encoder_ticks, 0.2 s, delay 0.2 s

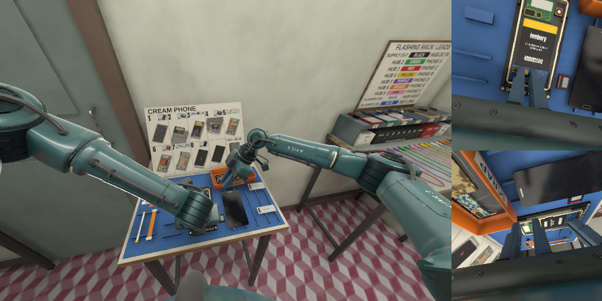R joints 73 39 -78 91 -81 67 -45, 496 -81 64, -1 53 -85, -100 -2 0, 19. L joints 108 6 -126 119 64 -64 123, 389 17 26, 43 1 -90, 2 -100 0, 8. Torso joints 389. Base. Camera 116 -16 482, 80 -14 -58, -18 -98 0
2877,2493,1157,3084,1122,2815,1536,19,3278,2121,617,3404,2773,1324,3443,8,389,0,0,2048

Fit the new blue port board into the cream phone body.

2877,2493,1157,3083,1122,2815,1535,19,3271,2115,617,3394,2773,1324,3442,8,389,0,0,2048
